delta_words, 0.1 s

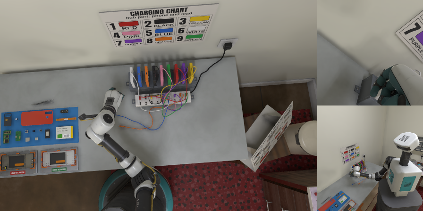R -217 1138 223, 13 98 13, 3 -14 99, 9, tips 18 30 106, 18 64 107, 7 44 74, -10 41 66, -21 39 59. Base. Camera 2091, -1 99 17, 100 1 0

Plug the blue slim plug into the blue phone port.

R left 5 down 31 near 35 cw 3 tipleft 17 open 1t500500500i500500500m500500500r500500500l501500499
